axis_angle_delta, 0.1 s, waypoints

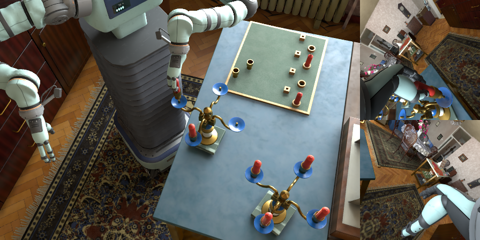R 360 -472 336, 0 0 -100, 90 -43 0, 81, tips 12 -8 104, 17 86 105, 4 87 105. L 382 -35 307, 6 2 -100, -68 73 -2, 13, tips 13 -27 104, 20 -52 105, 6 -52 105. Base. Camera 986 -366 1258, -44 24 -87, 57 82 -6

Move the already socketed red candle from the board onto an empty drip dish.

right position: 0.0 0.1 0.1; rotation: 0.80 -0.49 0.33 0.5; thumb: 0.0 0.0 0.0; index: 0.0 0.1 0.0; middle: 0.0 0.0 0.0
left position: -0.2 0.1 -1.0; rotation: -0.07 -1.00 0.04 0.3; gripper: 0.0; thumb: 0.2 -2.7 -1.1; index: -0.2 1.3 -0.5; middle: -0.2 1.7 -0.9
base: 0.0 0.0 0.0
